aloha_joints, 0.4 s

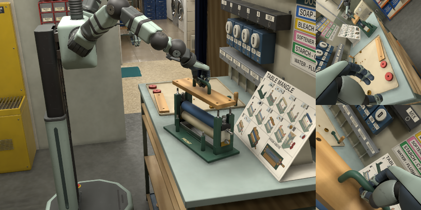R joints 141 35 -34 76 -40 -24 -36, 543 -496 1109, 10 2 -99, 96 27 10, 0, tips 13 37 103, 18 42 105, 4 40 102, -10 37 101. L joints 158 14 -49 125 -53 -33 -87, 354 316 1109, 4 1 -100, -43 90 -1, 30, tips 13 -18 104, 20 -60 105, 6 -61 105, -8 -34 56. Torso joints 817. Base. Camera 167 -1890 1605, 13 92 -38, 99 -15 -3
[2.765, 0.239, -0.859, 2.190, -0.929, -0.582, -1.511, 0.37, 0.013, -0.018, 0.104, 0.020, -0.060, 0.105, 0.006, -0.061, 0.105, -0.008, -0.034, 0.056, 2.465, 0.611, -0.590, 1.330, -0.697, -0.424, -0.636, 0.00, 0.013, 0.037, 0.103, 0.018, 0.042, 0.105, 0.004, 0.040, 0.102, -0.010, 0.037, 0.101, 0.817, 0.000, 0.000, 0.000]

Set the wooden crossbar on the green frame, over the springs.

[2.765, 0.239, -0.860, 2.190, -0.929, -0.582, -1.513, 0.37, 0.013, -0.018, 0.104, 0.020, -0.060, 0.105, 0.006, -0.061, 0.105, -0.008, -0.034, 0.056, 2.448, 0.613, -0.588, 1.339, -0.693, -0.396, -0.647, 0.00, 0.019, 0.060, 0.090, 0.015, 0.019, 0.092, 0.004, 0.036, 0.100, -0.009, 0.034, 0.099, 0.817, 0.000, 0.000, 0.000]
